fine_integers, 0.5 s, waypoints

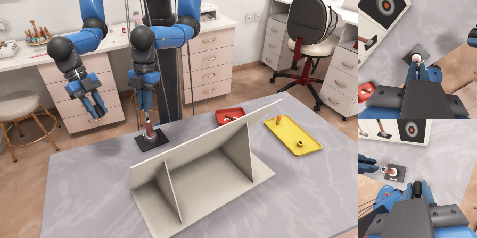R 575 -57 174, 26 42 -87, 85 -53 0, 25. L 513 81 161, 23 -7 -97, -30 -95 -1, 10. Base. Camera 1146 339 630, -76 -17 -62, -16 98 -7
57471,-5731,17432,-24664,-13741,-6449,2464,51307,8071,16149,30532,-4724,3784,1035,0,0,0

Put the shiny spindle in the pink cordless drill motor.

57462,-5713,17443,-24664,-13743,-6449,19,51254,8033,15568,30526,-4742,3819,31,0,0,-2
